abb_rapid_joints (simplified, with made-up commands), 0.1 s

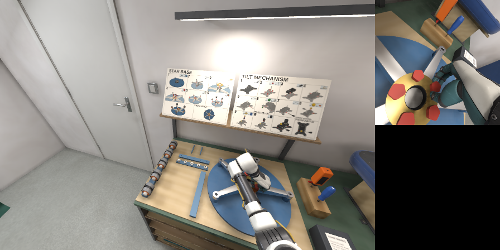R joints 15 21 75 -15 -104 108, 382 -486 113, 1 1 -100, -47 -88 -1, 19, tips 16 30 124, 24 65 125, 6 64 125, -10 43 56, -22 42 51. Torso joints 437. Base. Head -13 35. Camera 77 -23 817, 80 -18 -58, -22 -98 0
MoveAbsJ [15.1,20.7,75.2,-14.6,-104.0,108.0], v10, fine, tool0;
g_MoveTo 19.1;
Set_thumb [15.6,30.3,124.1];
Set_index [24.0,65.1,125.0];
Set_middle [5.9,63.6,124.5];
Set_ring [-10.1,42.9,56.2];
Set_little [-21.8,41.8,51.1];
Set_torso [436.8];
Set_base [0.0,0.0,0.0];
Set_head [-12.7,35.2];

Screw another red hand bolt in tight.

MoveAbsJ [17.3,20.2,72.4,-14.7,-106.0,111.9], v150, fine, tool0;
g_MoveTo 17.3;
Set_thumb [15.5,29.7,124.2];
Set_index [24.0,65.6,125.0];
Set_middle [5.9,64.1,124.5];
Set_ring [-10.5,42.7,56.8];
Set_little [-21.6,41.8,52.2];
Set_base [0.0,-0.1,0.0];
